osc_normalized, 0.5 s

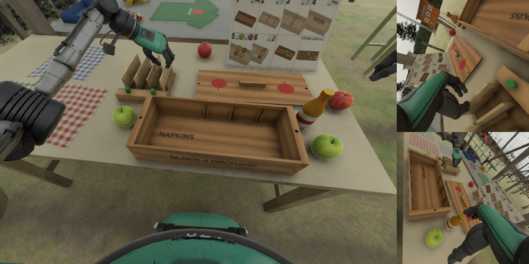R 378 -385 255, 1 0 -100, 75 66 1, 96, tips 15 -12 123, 21 106 124, 4 106 125, -13 107 122, -28 104 102. L 672 173 109, 37 -2 -93, 7 100 0, 18, tips 15 -32 123, 24 -66 125, 6 -64 124, -10 -41 66, -21 -39 60. Base. Head 3 49. Camera 135 4 451, 55 3 -83, 5 -100 -1

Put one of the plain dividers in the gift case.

[0.000, 0.000, 0.000, 0.000, 0.000, 0.000, -1.00, 0.000, 0.000, 0.000, 0.000, 0.000, 0.000, 0.000, 0.000, 0.000, 0.000, 0.000, 0.000, 0.000, 0.000, 0.000, -0.003, 0.006, -0.076, 0.000, 0.000, 0.000, 0.57, -0.007, 0.090, 0.031, 0.004, -0.023, 0.013, 0.000, -0.032, 0.021, 0.001, 0.003, 0.013, -0.004, 0.000, 0.006, 0.000, 0.000, 0.000, 0.000, 0.000]
